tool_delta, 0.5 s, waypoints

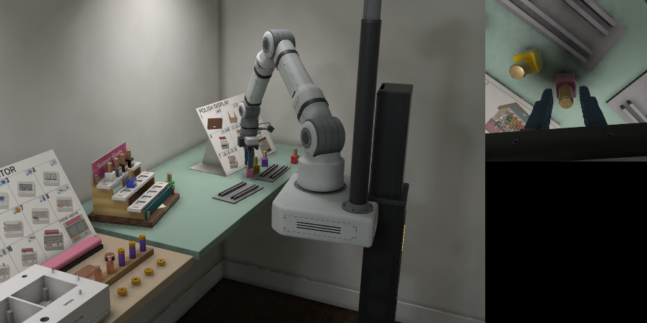R 32 751 2262, 0 100 0, 27 0 -96, 34. Camera 807, 0 31 95, 100 -1 0

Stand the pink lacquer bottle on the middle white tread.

R500500499500500500477
